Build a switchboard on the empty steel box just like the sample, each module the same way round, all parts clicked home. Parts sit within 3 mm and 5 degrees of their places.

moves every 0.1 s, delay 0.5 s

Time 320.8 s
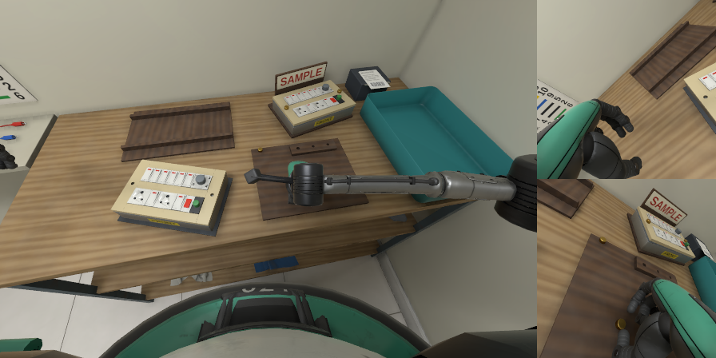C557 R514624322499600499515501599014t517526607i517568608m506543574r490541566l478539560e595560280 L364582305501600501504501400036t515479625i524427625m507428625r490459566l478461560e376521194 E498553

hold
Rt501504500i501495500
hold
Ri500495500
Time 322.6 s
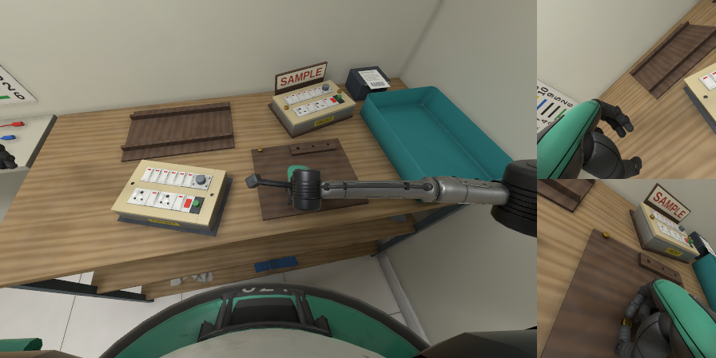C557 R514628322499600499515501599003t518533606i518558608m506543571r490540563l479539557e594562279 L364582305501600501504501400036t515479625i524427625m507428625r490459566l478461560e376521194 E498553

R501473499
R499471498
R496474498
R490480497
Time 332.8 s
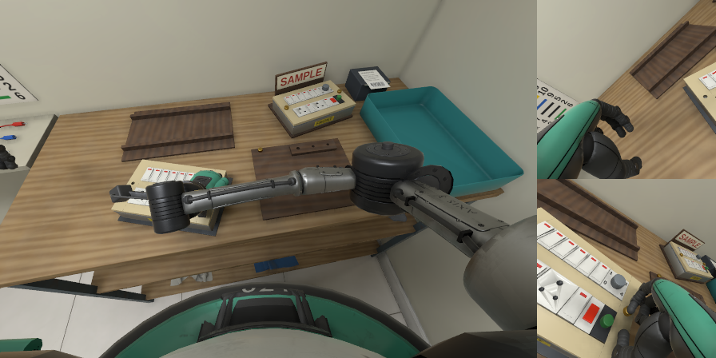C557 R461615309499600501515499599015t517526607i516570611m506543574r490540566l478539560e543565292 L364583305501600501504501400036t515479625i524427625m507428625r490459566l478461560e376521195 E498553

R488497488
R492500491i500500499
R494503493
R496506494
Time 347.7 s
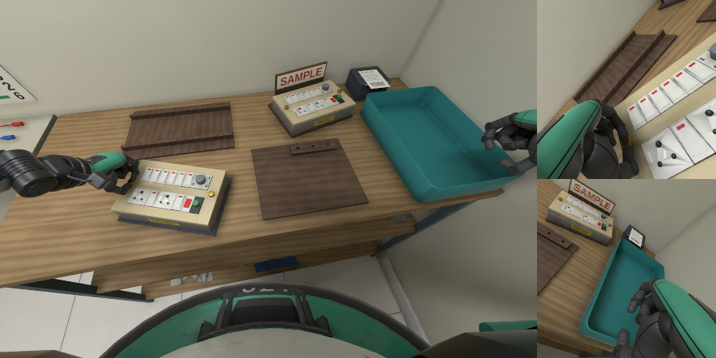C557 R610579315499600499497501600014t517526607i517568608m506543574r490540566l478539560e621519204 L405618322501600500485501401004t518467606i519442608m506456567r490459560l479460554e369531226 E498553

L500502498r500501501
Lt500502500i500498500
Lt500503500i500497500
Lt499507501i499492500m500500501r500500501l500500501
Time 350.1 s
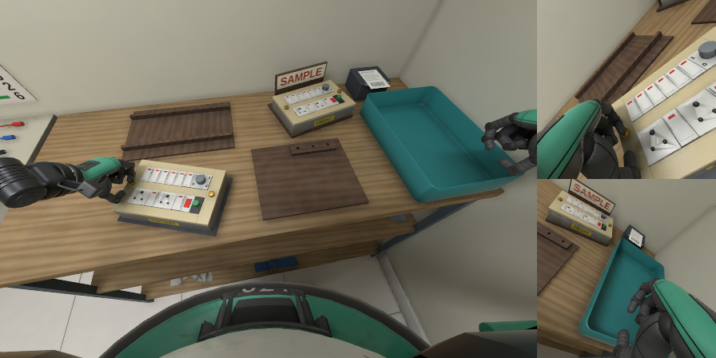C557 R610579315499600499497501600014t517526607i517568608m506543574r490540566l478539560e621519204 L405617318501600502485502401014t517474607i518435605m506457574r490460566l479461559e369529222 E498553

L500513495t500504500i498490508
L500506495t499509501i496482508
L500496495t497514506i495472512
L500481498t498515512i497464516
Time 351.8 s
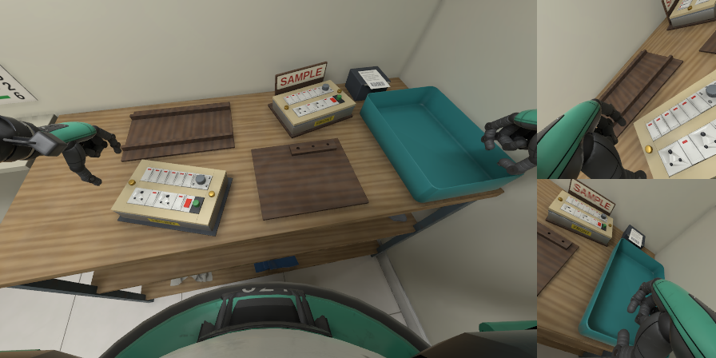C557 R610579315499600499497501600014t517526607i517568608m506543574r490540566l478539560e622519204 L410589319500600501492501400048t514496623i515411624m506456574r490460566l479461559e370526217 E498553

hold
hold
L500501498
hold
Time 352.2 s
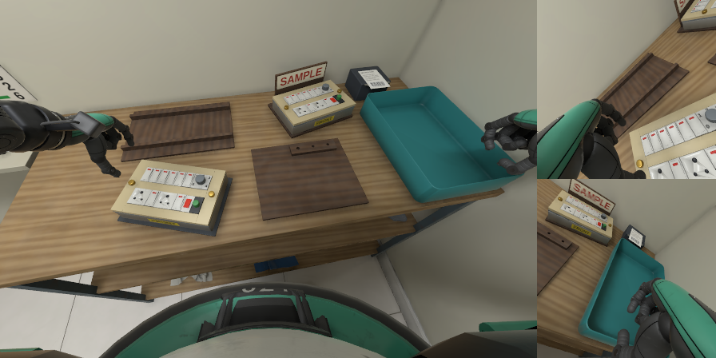C557 R610579315499600499497501600014t517526607i517568608m506543574r490540566l478539560e621519204 L418588321500600500503500400048t515496623i515411624m506456574r490460566l479461559e369528224 E498553

hold
hold
hold
hold
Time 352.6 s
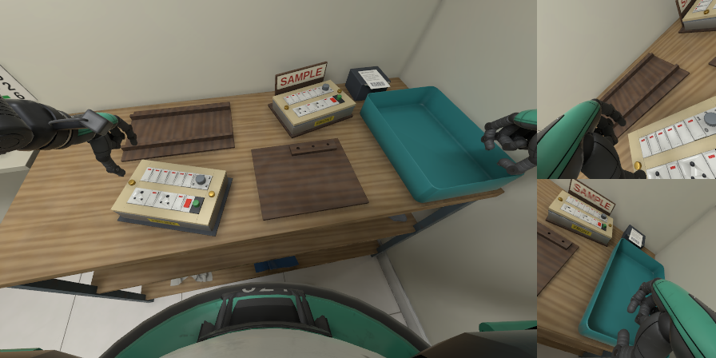C557 R610579315499600499497501600014t517526607i517568608m506543574r490540566l478539560e621519204 L419588322500600500504500400048t515496623i515411624m506456574r490460566l479461559e369529225 E498553

hold
hold
hold
hold
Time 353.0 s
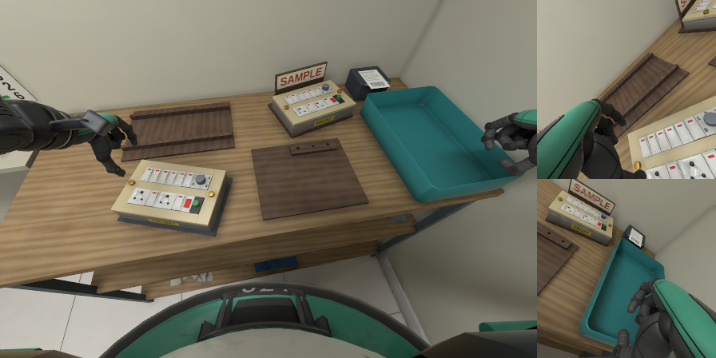C557 R610579315499600499497501600014t517526607i517568608m506543574r490540566l478539560e621519204 L419588322500600500503500400048t515496623i515411624m506456574r490460566l479461559e369529225 E498553

done
